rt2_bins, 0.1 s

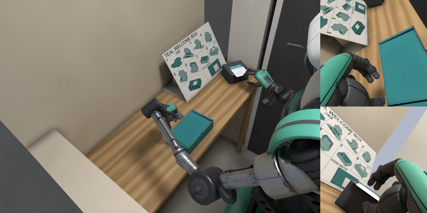R 345 -438 84, 76 -35 -54, 50 -21 84, 30, tips 15 24 125, 24 69 126, 6 69 125, -10 40 66, -21 39 60. L 524 52 126, 0 0 -100, -15 99 0, 33, tips 15 -23 124, 24 -70 125, 7 -71 125, -10 -40 66, -21 -40 60. Base. Camera 108 590 910, 47 -54 -70, -82 -55 -13

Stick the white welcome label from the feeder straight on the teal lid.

0 128 128 128 128 128 128 176 128 128 128 128 128 128 128 128 128 128 128 128 128 128 128 128 128 128 128 128 128 168 128 128 128 128 128 128 128 128 128 128 128 128 128 128 128 128 128 128
